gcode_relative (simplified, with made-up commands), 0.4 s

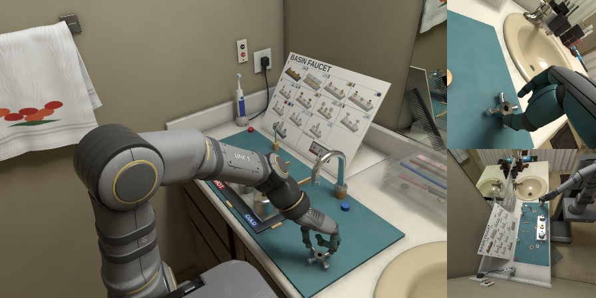R 37 -363 58, 0 0 -100, -80 -60 0, 21, tips 13 16 105, 12 63 105, 5 37 62. Base. Camera -302 -14 630, 77 -35 -54, -47 -87 -11

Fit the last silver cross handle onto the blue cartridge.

G91 G1 X-0.1 Y-2.2 Z-12.4 A0.0 B-0.1 C-0.7 S20.9
